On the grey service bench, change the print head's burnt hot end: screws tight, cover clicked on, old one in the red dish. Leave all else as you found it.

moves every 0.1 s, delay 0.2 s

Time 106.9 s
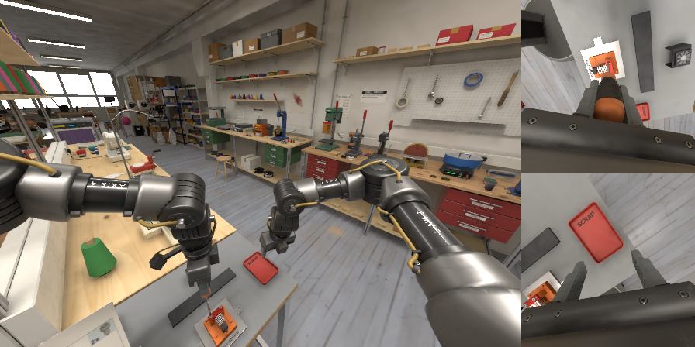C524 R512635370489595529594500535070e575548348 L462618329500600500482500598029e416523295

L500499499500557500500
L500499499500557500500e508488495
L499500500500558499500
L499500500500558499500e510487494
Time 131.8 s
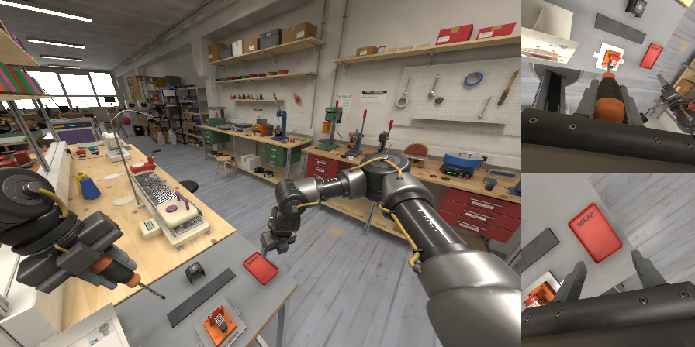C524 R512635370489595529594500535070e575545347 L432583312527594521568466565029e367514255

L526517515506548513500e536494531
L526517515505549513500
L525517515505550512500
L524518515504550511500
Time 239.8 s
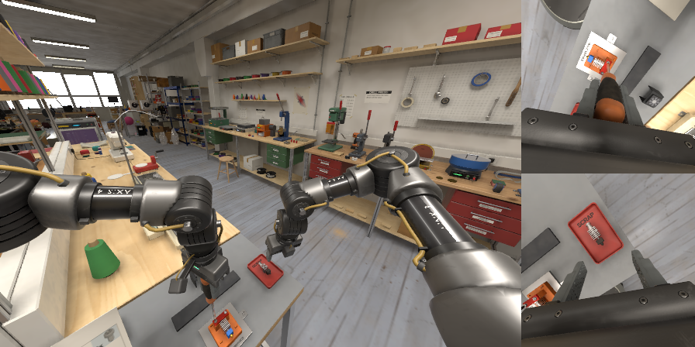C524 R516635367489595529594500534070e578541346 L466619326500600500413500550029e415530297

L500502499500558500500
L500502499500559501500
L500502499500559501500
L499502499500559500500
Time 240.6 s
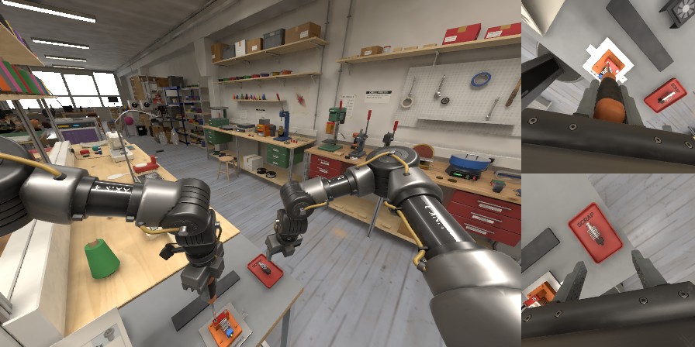C524 R516635367489595529594500534070e578541346 L466619326501600500538499593029e418523295

L499502500500559500500
L499502500500559500500e511488495
L499502500500559501500
L499502500500558501500
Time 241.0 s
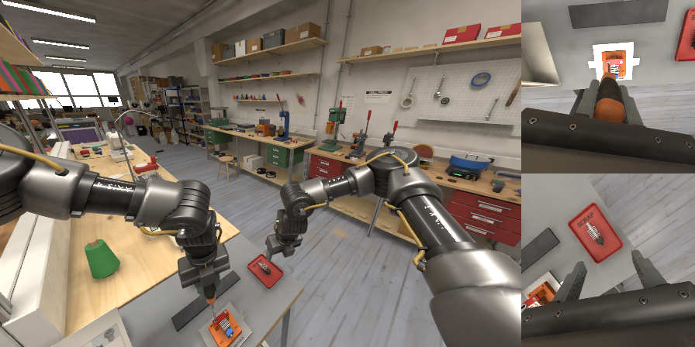C524 R516635367489595529594500534070e578542346 L466619326500600500590500544029e421518294

L499502500500558501500
L499502500500559500500e505497499
L499502500500560500500e501500501
L499502500500559500500e500501501
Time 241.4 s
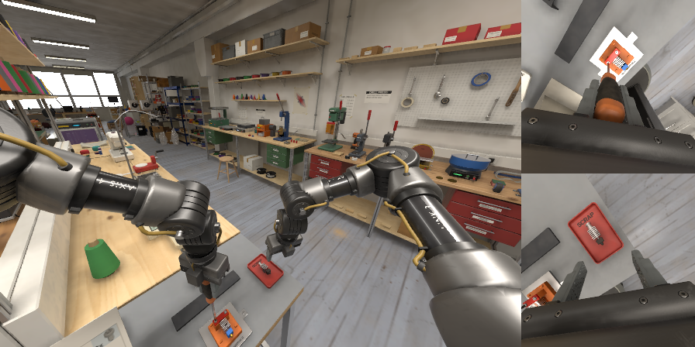C524 R516635367489595529594500534070e578541346 L466619326500600500589500454029e425513292

L499502500500558500500e501501501
L500502500500559500500e501502501
L500502500500559500500
L500502500500558500500e502501501
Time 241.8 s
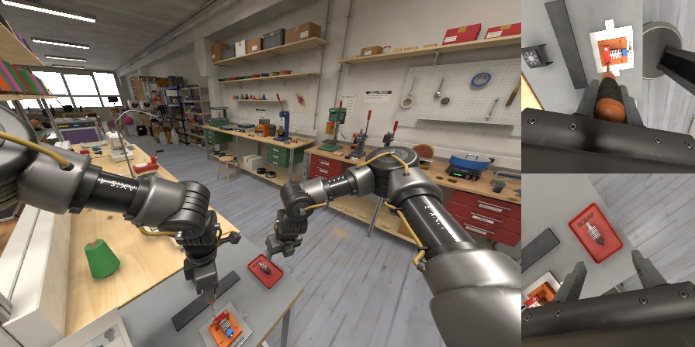C524 R516635367489595529594500534070e578542346 L466619326500600500526500403029e426513291

L500502500500559500500e499503502
L500502500500547500500
L499502500500525500500
L500502500
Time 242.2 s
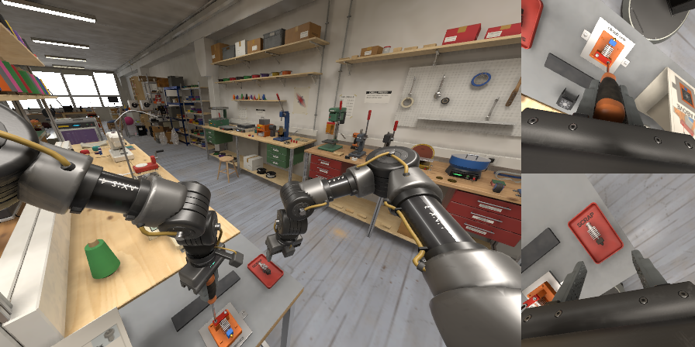C524 R516635367489595529594500534070e578542346 L466620326500600500447500415029e426513291

hold
hold
L499498500
L499495500500497500500
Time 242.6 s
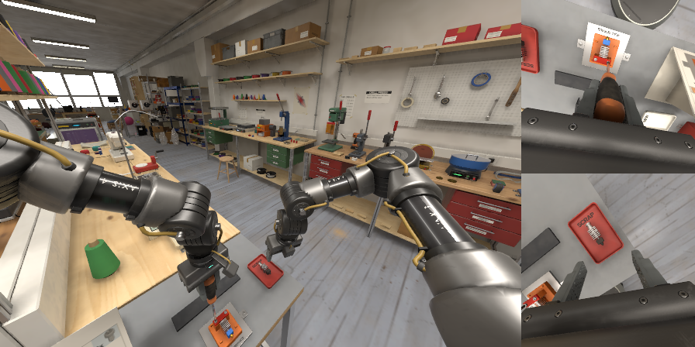C524 R516635367489595529594500534070e578542346 L466620326500600500430500429029e427513291

L499495500500477500500
L500497499500456500500
L500499499500445500500
L500500500500443500500
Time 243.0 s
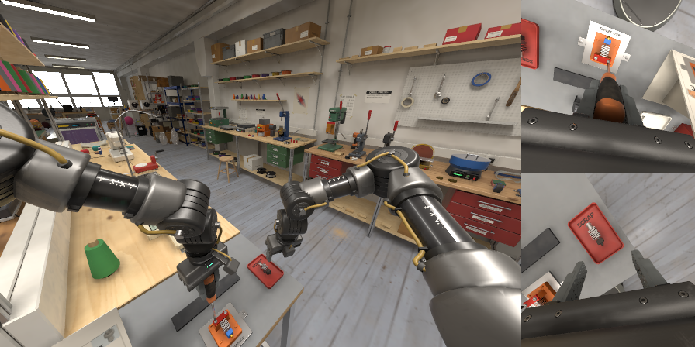C524 R516635367489595528594500534070e578542346 L466618326500600500439500420029e426513291

L500500500500443500500
L500500500500443500500
L500500499500442500500e493510503
L500500499500442500500
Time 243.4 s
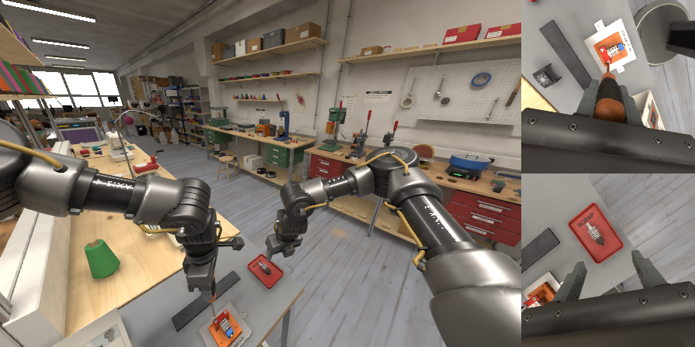C524 R516635367489595529594500534070e578542346 L466618326500600500515500401029e421518293

L500499499500443500500
L500500499500442500500
L500501499500442501500
L500500500500442501500e497510504
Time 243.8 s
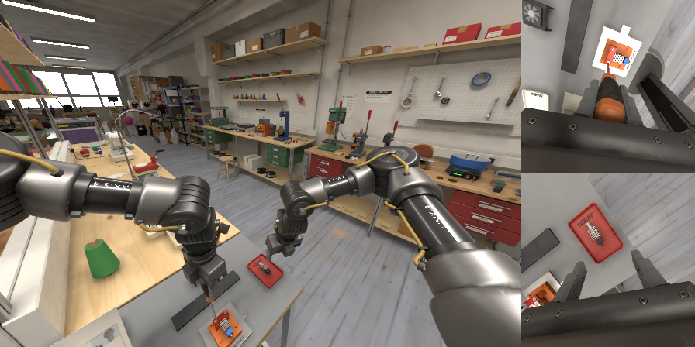C524 R516635367489595529594500534070e578541346 L466618326500600500583500444029e418522295

L501500500500443500500
L501500500500442500500
L500500499500442500500e500502501
L500500500500442500500e501497499
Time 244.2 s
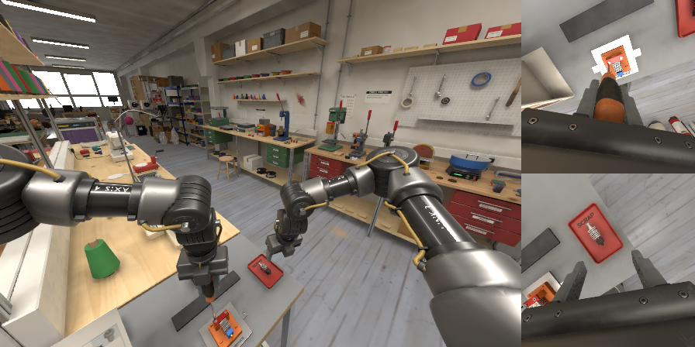C524 R516635367489595529594500534070e578541346 L466618326500600500597500523029e416527296

L501499500500443500500
L501499499500443500500e500501500
L500500500500443500500e500500500
L500500500500443500500e502496499
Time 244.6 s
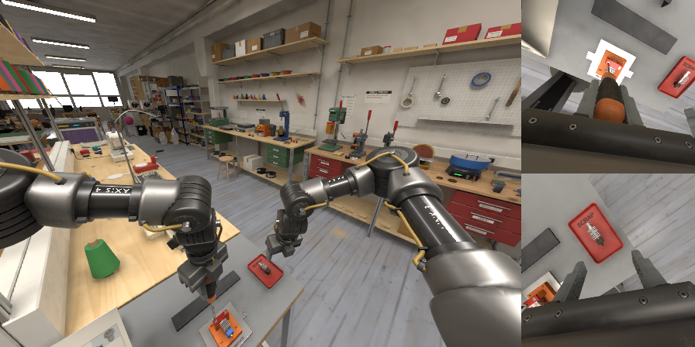C524 R516635367489595529594500534070e578541346 L466618326500600500548500588029e416529297

L500500500500442500500
L500500500500442500500e501499500
L500500500500442500500e501499500
L499500500500446500500
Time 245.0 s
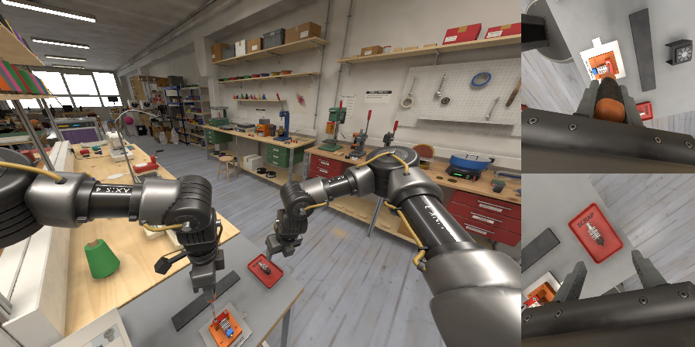C524 R516635367489595529594500534070e578541346 L466618326500600500468500595029e416528297

L500503500500465500500
L500505500500490500500
L500504500500521500500e503496499
L499503499500544500500e504490497
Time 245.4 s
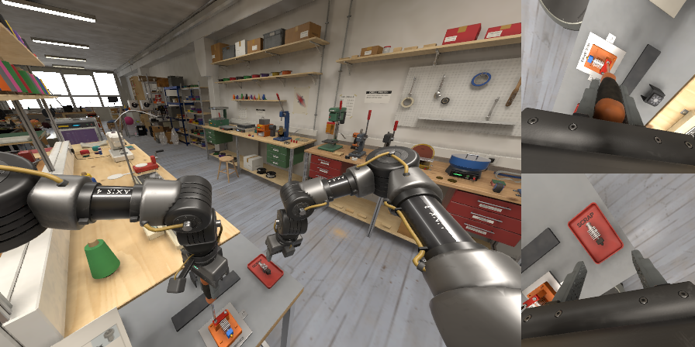C524 R516635367489595529594500534070e578541346 L466619326500600500414500551029e415530297

L500503499500556500500
L500502499500558500500
L500502499500559500500
L500502499500558500500
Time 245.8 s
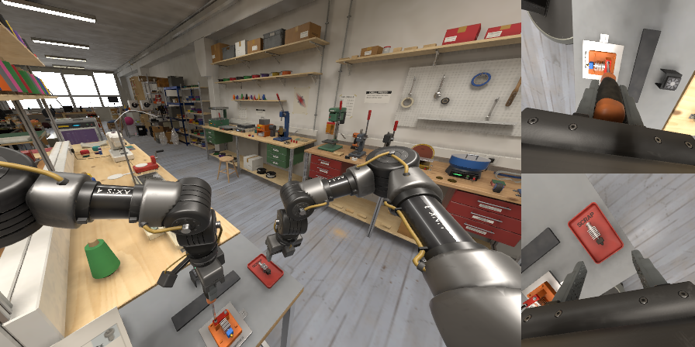C524 R516635367489595529594500534070e578541346 L466619326500600500448500586029e416527297

L500502499500559501500
L500502499500559501500
L499502500500559500500
L499502500500559500500e508488496
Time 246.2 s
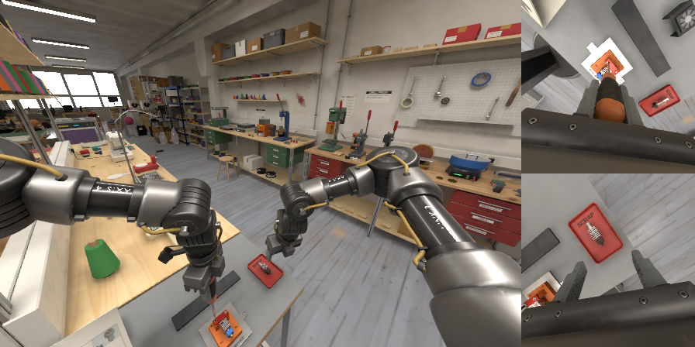C524 R516635367489595529594500534070e578541346 L466619326500600500528500596029e418523295

L499502500500559500500
L499502499500560500500
L499502500500559501500
L499502500500558501500e513488496
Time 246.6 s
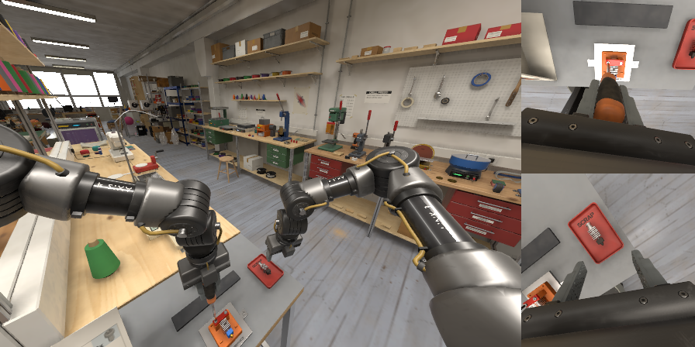C524 R516635367489595529594500534070e578541346 L466620326501600500585500553029e421519294

L499502500500559501500
L499502500500559500500e508493497
L499502500500559500500e505498499
L499502500500558500500e501501500
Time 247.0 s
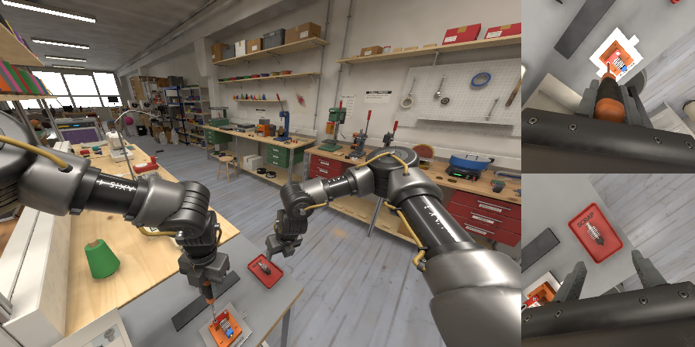C524 R516635367489595529594500534070e578542346 L466620326500600500593500463029e425514292

L499502500500559500500e501501501
L499502500500559500500e499504502
L500502500500558500500
L500502500500558500500e503500500
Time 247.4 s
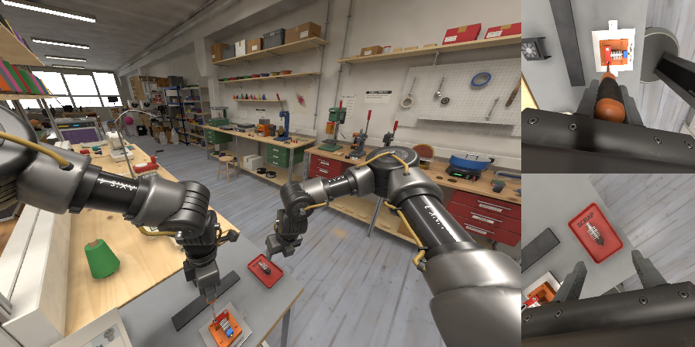C524 R516635367489595529594500534070e578541346 L466620326500600500535500406029e426513291

L500502500500559500500e500503502
L500502500500555500500
L500502500500536500500
L500502500500514500500
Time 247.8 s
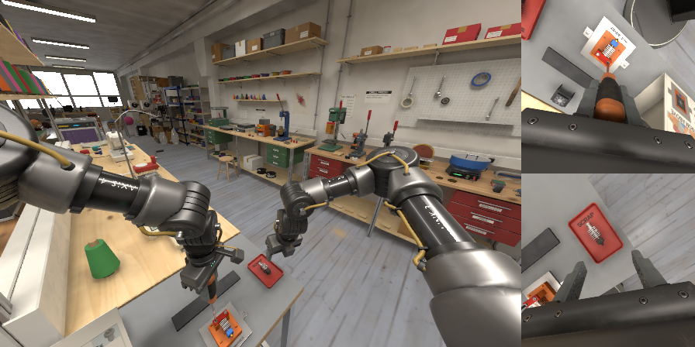C524 R516635367489595529594500534070e578541346 L466620326500600500456500410029e426513291

hold
hold
L500498500
L499495500500497500500
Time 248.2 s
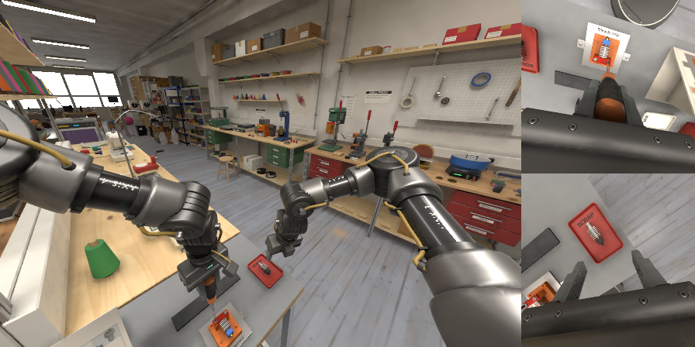C524 R516635367489595529594500534070e578541346 L466620326500600500430500429029e426513291

L499495500500478500500
L500497499500456500500
L500499499500444500500
L499500500500443500500
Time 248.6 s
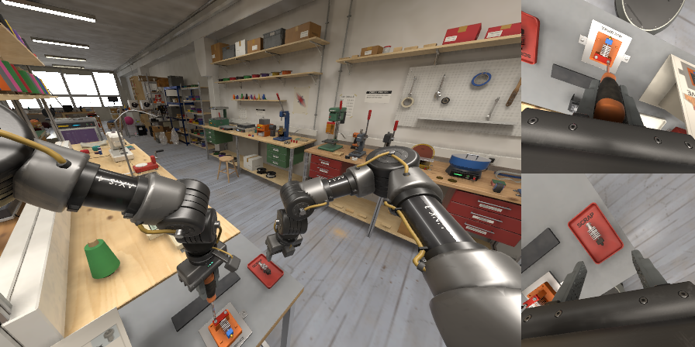C524 R516635367489595529594500534070e578541346 L466618326500600500446500416029e426512291

L499500500500443500500
L500500499500443500500
L501500499500443501500
L501500499500442501500
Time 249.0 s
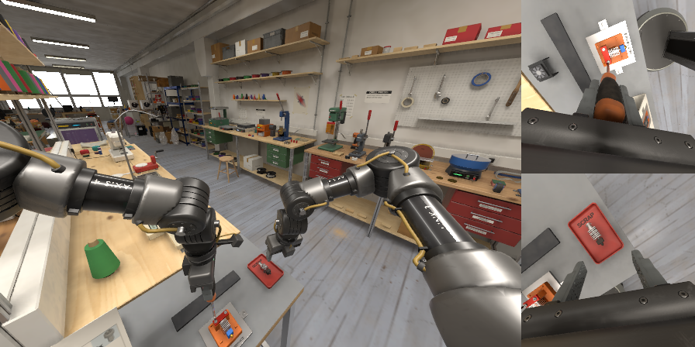C524 R516635367489595529594500534070e578541346 L465618326500600500526500403029e421517293

L500500499500443500500
L500500499500442500500e493510503
L500500500500443500500
L500500500500443500500
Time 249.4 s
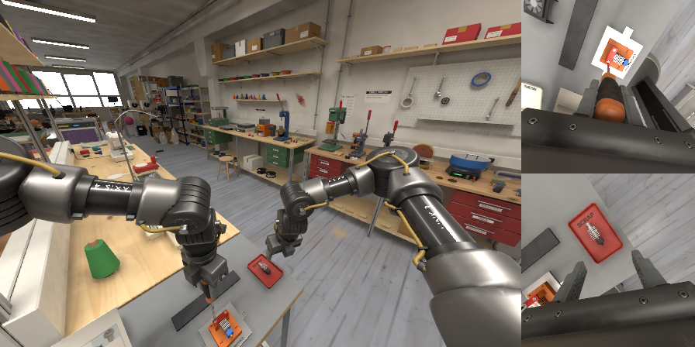C524 R516635367489595529594500534070e578541346 L465618326500600500589500454029e418523295

L501500500500442500500
L501500500500443500500e497509503
L501500499500442500500e501500500
L500500499500443501500
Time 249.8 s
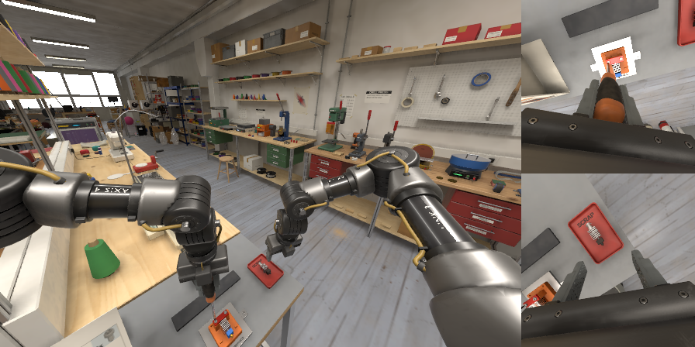C524 R516635367489595529594500534070e578541346 L466618326500600500594500534029e416528297

L500499499500443500500e501499500
L500499500500443500500e501498500
L500500501500443500500
L500500500500443500500e501500500
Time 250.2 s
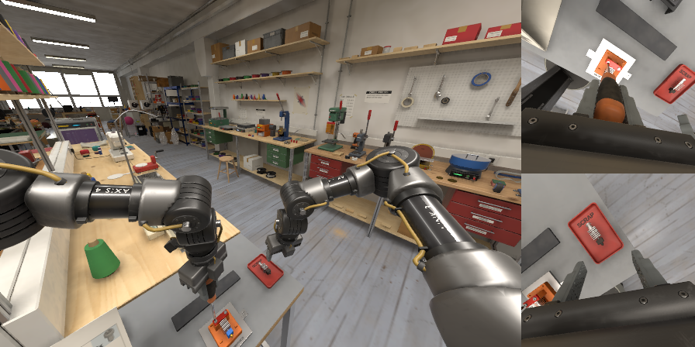C524 R516635367489595529594500534070e578541346 L466618326500600500539500592029e416528297

L500500500500442500500e501499500
L500499500500442500500e501497499
L500500500500442500500e500500500
L500500500500446500500
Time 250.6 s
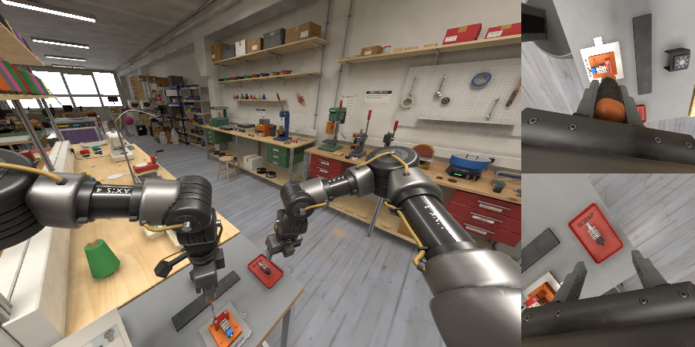C524 R516635367489595528594500534070e578541346 L466618326500600500468500595029e416528297

L500503500500466500500
L500506500500489500500
L500504500500518500500e502497499
L500503499500539500500e504492498
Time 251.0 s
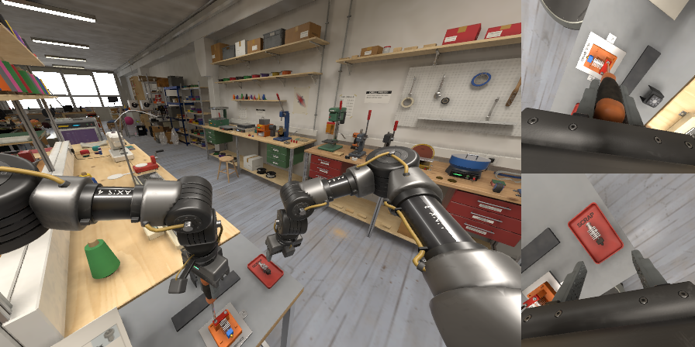C524 R516635367489595529594500534070e578541346 L466619326500600500414500551029e415530297

L500503499500550500500
L500502499500552500500
L500502499500552500500
L500502499500552500500
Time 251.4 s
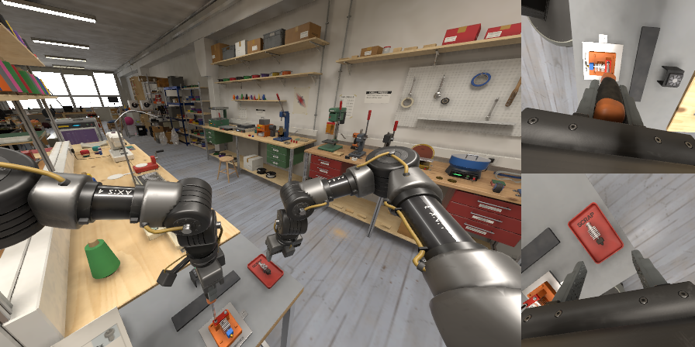C524 R516635367489595529594500534070e578541346 L466620326500600500452500588029e416528297

L499502499500553500500
L500502499500553500500
L500502500500553501500
L500502500500552501500e509489497
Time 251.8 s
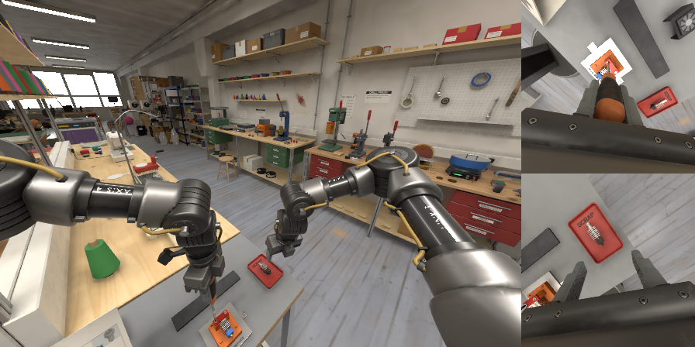C524 R516635367489595529594500534070e578542346 L466620326501600500524500597029e417525296

L499502500500552500500
L499502499500552500500
L499502499500552500500
L499502500500552500500e510489496
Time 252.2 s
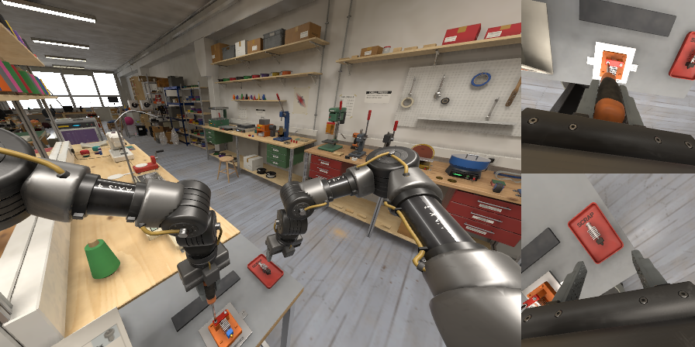C524 R516635367489595529594500534070e578542346 L466620326500600500578500563029e420521295

L499502500500553501500
L500502500500550501500
L499502500500533501500
L499502500500514500500
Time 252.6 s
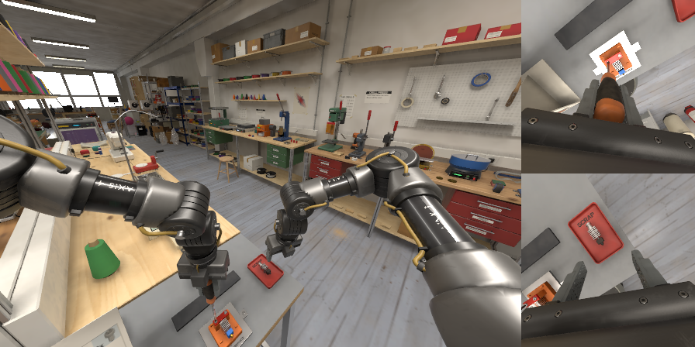C524 R516635367489595529594500534070e578542346 L466620326500600500599500486029e423516293

hold
hold
hold
L500502500500519501500
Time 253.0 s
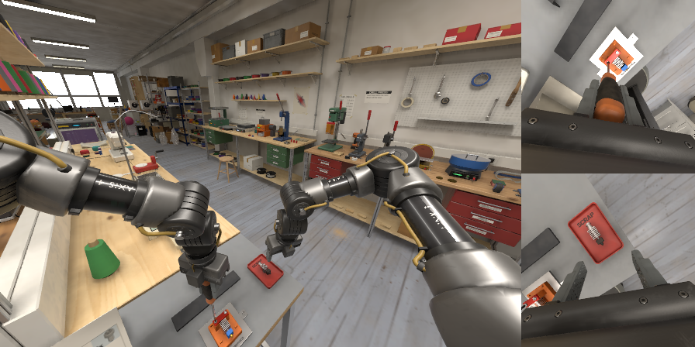C524 R516635367489595529594500534070e578542346 L466620326501600500595499468029e424515292

L500502500500536501500
L500502500500544501500e504498499
L499502500500545500500
L499502500500545500500e502499500
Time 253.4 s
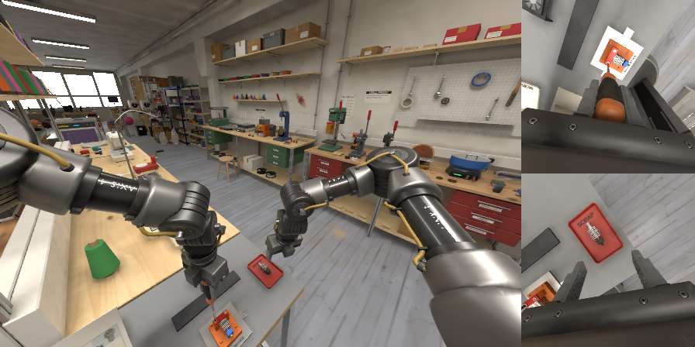C524 R516635367489595529594500534070e578542346 L466620326500600500581500441029e425514292

L499502500500543500500e500501501
L499502500500529500500
hold
hold
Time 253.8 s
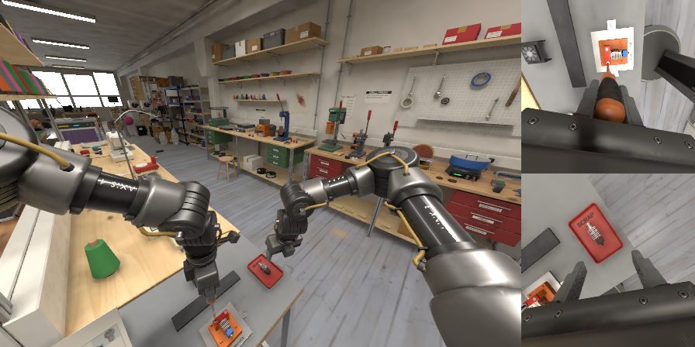C524 R516635367489595529594500534070e578542346 L466620326500600500541500409029e425514292

hold
L500502499500497501500
R498498498499501501486 L500500499500491501500
R487486489493510506500 L500494500500492501500
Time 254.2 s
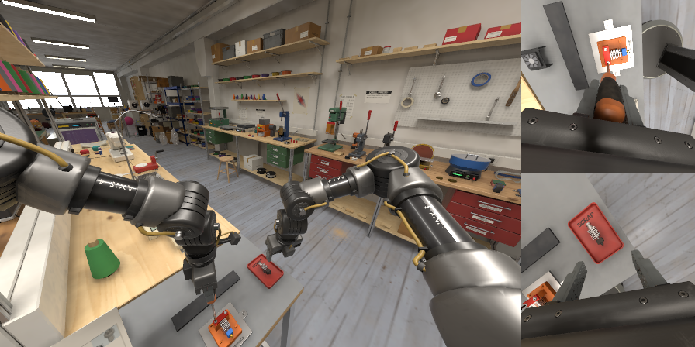C524 R516635367489595529594500534070e578542346 L465620326501600500534499406029e425514292

R475472479487519512500 L499486500500493499500
R469464472484524515500 L497478498502482491500
R469464470483525515500 L495475495503467483500
R467463471482525515500 L492473495504459478500
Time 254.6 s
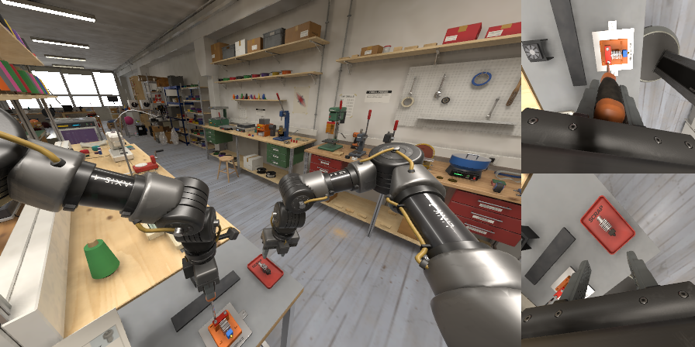C524 R511629362484596522597511521056e578539345 L465617326500600500543500410029e424513290

R465463472481525514500 L491473496503458477500
R467464473481524513500e500491497 L493473497500459476500e438510473
R468463472479524512500e499491497 L495473497497460474500e442513471
R470462472478523511500 L495472497495461472500e445517469
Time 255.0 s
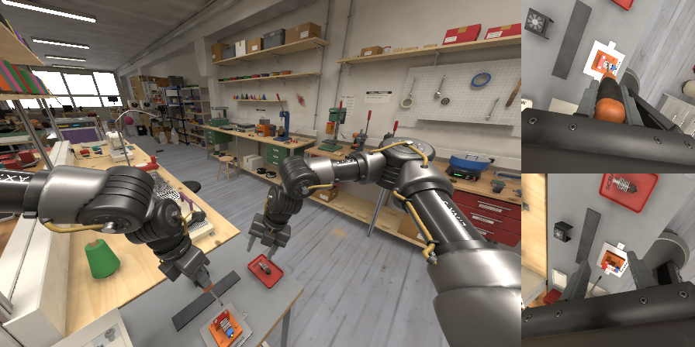C524 R497612350467594505591533475056e580535344 L463605324528595513584482449029e399514283

R469463472477522509500 L494472496493463471500
R468463472476522508500 L492471496492464470500
R467463473475522508500 L491473497492467472500
R468462473474522508500 L494483499494479481500
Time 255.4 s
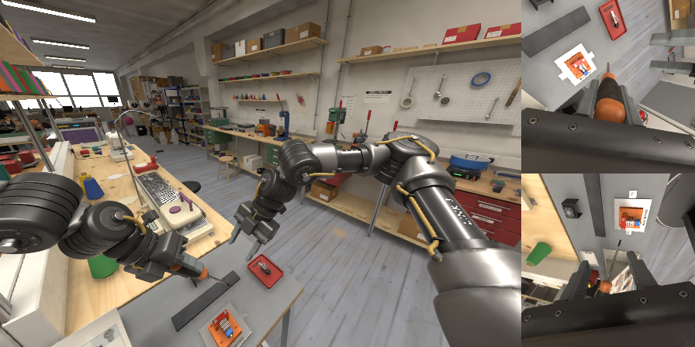C524 R485598340454588492574533441056e578532343 L460595323550582527586450495029e375520271

R472464475476520507500
R484477484484513505500 L503499501
R495492495
R500499500
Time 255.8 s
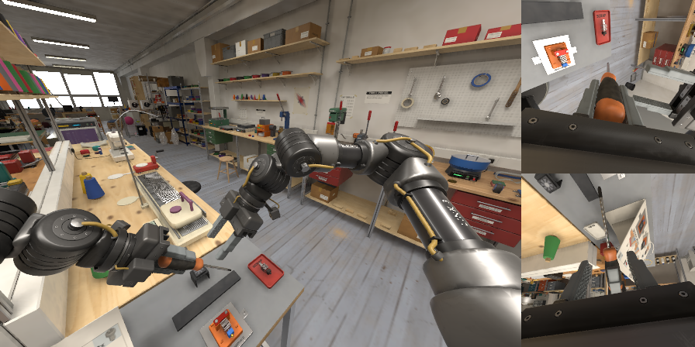C524 R471581328439576478546512412056e577533344 L458588323561570538566429525029e365527263

hold
hold
hold
R491511496500500500486 L500500500500499500500
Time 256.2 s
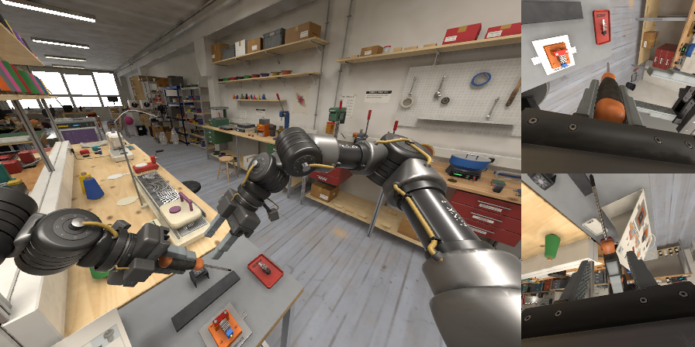C524 R470581328437575477544510411056e576534344 L458588323561570538566429525029e364527263

R482522492501500500500e480506505
R478525491
R480522492
R486516494 L499499499
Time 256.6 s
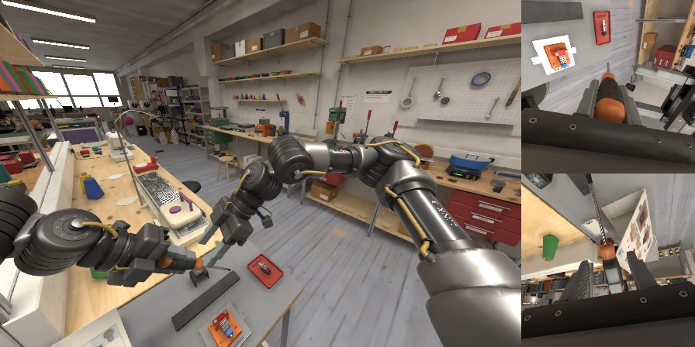C524 R466585326438575478544510411056e572536346 L458588323560570538566429525029e364527263

R492510496
R497504499
hold
hold
